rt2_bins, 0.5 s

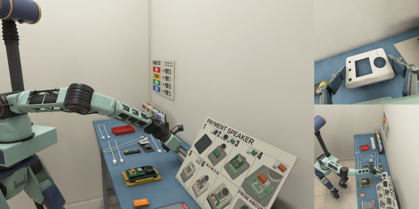R 739 359 843, 60 42 -68, 57 -82 -1, 124. Base. Camera 898 -672 1348, -30 93 -22, 95 31 0

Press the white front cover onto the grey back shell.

0 128 130 127 130 127 128 43 128 128 128
